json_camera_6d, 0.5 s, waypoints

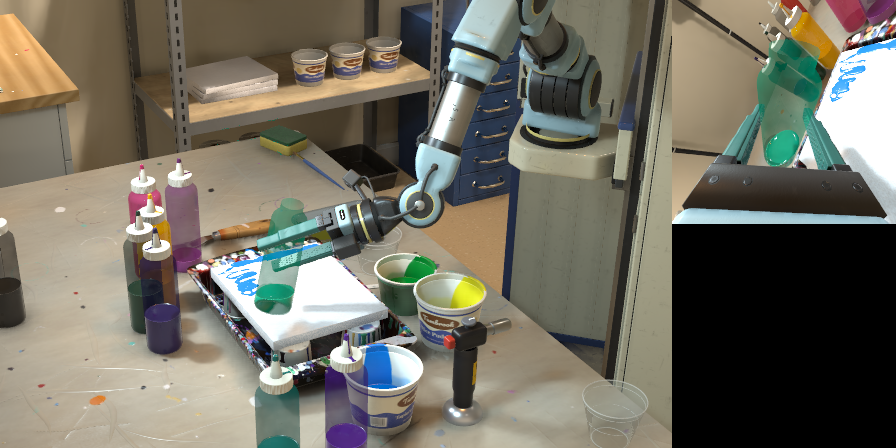R -98 47 1738, -94 32 14, 29 50 82, 57. Camera 1786, 0 -89 -46
{"arm": {"position": [-0.098, 0.047, 1.738], "rotation": [-0.191, -0.806, 0.560, 0.287, 0.499, 0.817], "gripper": 0.057}}

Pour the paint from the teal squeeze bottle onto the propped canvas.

{"arm": {"position": [-0.108, 0.064, 1.737], "rotation": [-0.074, -0.578, 0.812, 0.317, 0.759, 0.569], "gripper": 0.047}}
